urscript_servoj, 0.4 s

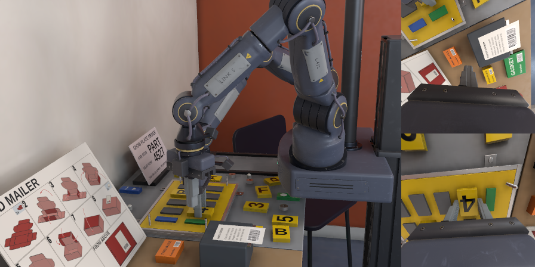R joints -56 83 -9 64 -3 50 56, 384 242 830, 0 0 -100, 1 100 0, 43. L joints 60 20 28 107 -35 49 -131, 348 459 957, 0 0 -100, -88 48 0, 0. Torso joints 573. Base. Camera 90 1421 1413, 22 -93 -28, -97 -22 -4
servoj([-0.9700, 1.4512, -0.1631, 1.1123, -0.0599, 0.8647, 0.9828]) # right
rq_move(155) # right
servoj([1.0512, 0.3550, 0.4851, 1.8599, -0.6149, 0.8479, -2.2880]) # left
rq_move(255) # left
set_torso([0.573])
set_base([0.000, 0.000, 0.0000])

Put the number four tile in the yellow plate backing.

servoj([-0.9623, 1.4868, -0.1628, 1.0984, -0.0597, 0.8445, 0.9817]) # right
rq_move(178) # right
servoj([1.0514, 0.3580, 0.4855, 1.8529, -0.6128, 0.8532, -2.2918]) # left
set_torso([0.572])
set_base([0.000, 0.000, 0.0003])
